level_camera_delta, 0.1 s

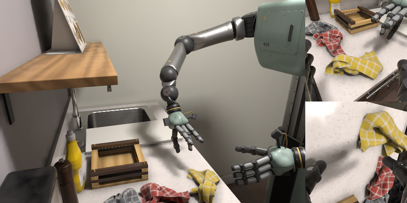R 121 475 777, 22 83 -52, 35 -56 -75, 87, tips 0 -57 145, 23 103 129, 0 48 147, -23 102 129. L 268 411 591, -89 30 35, 37 1 93, 126, tips 0 76 145, 23 -74 147, 0 -74 147, -23 -74 147. Base. Camera 1465, 0 33 94, 100 1 0

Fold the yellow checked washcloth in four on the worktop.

R504501492507500502483t500507500i500500500m500488500r500500500 L500500500 B500500500
